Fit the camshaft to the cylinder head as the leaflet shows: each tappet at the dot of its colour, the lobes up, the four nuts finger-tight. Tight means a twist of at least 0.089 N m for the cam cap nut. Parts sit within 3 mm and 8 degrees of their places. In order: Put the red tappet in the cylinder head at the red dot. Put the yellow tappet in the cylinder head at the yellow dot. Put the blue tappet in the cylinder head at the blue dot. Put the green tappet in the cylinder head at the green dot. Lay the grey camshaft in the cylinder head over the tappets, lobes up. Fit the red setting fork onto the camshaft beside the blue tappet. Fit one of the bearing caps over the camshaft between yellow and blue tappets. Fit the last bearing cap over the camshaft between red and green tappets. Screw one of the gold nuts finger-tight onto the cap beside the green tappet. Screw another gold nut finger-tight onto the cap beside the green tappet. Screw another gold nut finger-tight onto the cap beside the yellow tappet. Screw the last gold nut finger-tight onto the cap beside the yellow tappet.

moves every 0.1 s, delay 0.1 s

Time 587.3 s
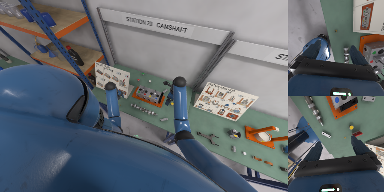C559 R554677342499600505562497579094e554645264 L441702356500600508569494572094e457658274

hold
R500501493501502502500
R501502482504505505500
R502505468508511509500
R502506456512516513500
R503507450515519515500
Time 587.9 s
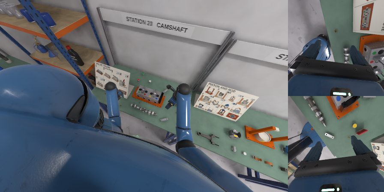C559 R554678332490598514571497570094e556650253 L442702356500600508569494572094e457658273

R504506449517521515500
R504505450519521514500
R504505452519519512500
R504505457517516509500
R503503467512512506500
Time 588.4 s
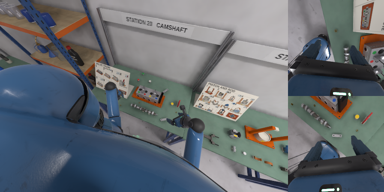C559 R556681306479583552592499539094e551658206 L441702356500600508569494572094e457658274

R502502478507507503500 L503497499501495501500
R502502491503503501500 L511491495502483502500
R501501499 L519487490503470503500
R501501500 L524489485504461505500
L526494481504455505500
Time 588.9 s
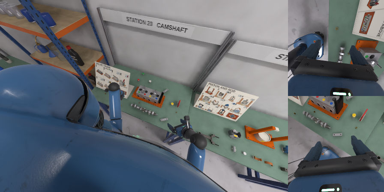C559 R557682297481577561595500530094e545653187 L447698352493599511542493591094e458658270

L523504479503453504500
L521513481501453503500
L520519486500452503500
L520522492499451502500
L522522498497451501500
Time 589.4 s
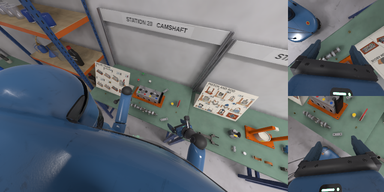C559 R557682298481577561595500530094e545653187 L460703343478598500455490589094e458658265

L523519502495452499500
L525516504495453498500
L526513505494453497500
L527510506494454496500
L528507505493454495500
